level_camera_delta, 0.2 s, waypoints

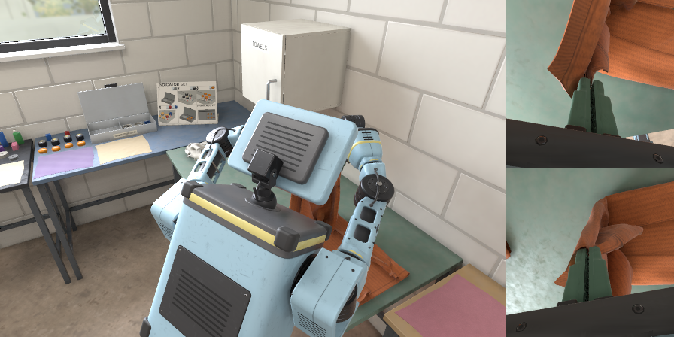R 340 683 1113, -4 98 20, 47 20 -86, 2. L 166 681 1027, 10 99 6, 47 0 -88, 2. Base. Camera 950, -1 52 85, 100 1 0

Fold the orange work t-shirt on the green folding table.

R500500500500500500499 L500500500500500500498 B500500500
